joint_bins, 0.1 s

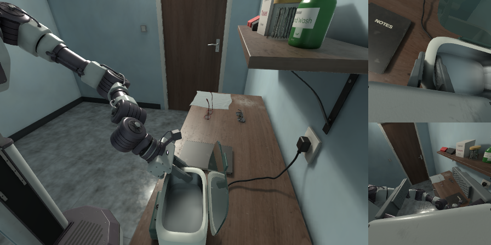R joints 72 39 -11 125 -67 13 -74, 450 -49 608, 25 97 -7, 97 -25 4, 104. L joints 51 14 -67 76 -18 -70 -90, 705 67 82, 73 13 -67, 17 -98 -1, 23. Torso joints 831. Camera 772 -283 504, -20 82 -54, 97 23 -1

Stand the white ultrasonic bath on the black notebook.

128 128 128 128 128 128 128 255 126 128 133 129 125 128 128 0 128
